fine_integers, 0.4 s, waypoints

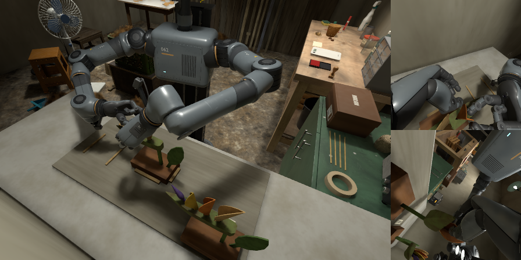R 509 -15 211, 49 87 -4, -87 49 3, 10, tips 17 33 123, 25 59 126, 6 60 124, -13 42 59. L 575 -10 227, -49 -46 -74, -86 39 32, 14, tips 17 -31 123, 25 -62 125, 6 -62 124, -13 -40 67. Base. Camera 935 305 691, -68 -18 -71, -29 96 4
50919,-1543,21081,-8206,14617,8315,992,1653,3295,12332,2456,5920,12589,560,5954,12436,-1339,4154,5876,57480,-978,22728,14194,-19436,1216,1417,1717,-3133,12315,2484,-6173,12464,560,-6226,12437,-1313,-4049,6667,0,0,0

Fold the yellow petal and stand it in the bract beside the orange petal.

49601,-3107,21154,-8258,14657,8353,1405,1678,3137,12332,2483,6187,12450,560,6086,12444,-1329,3999,6605,57446,-958,22749,14328,-19496,1084,1424,1725,-3108,12320,2498,-6143,12464,560,-6233,12434,-1330,-4047,6677,1,0,7
